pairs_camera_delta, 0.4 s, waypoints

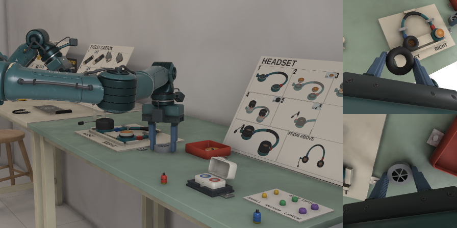R -23 91 1352, 0 98 17, 94 6 -35, 51. L -306 -81 1570, 60 78 16, 2 18 -98, 58. Camera 349, 1 -98 -18

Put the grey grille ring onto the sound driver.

R: position x=-1 y=-19 z=-2 rotation rx=+0.0 ry=-0.5 rz=-0.1 grip=-5 | L: position x=+0 y=+0 z=+0 grip=-9
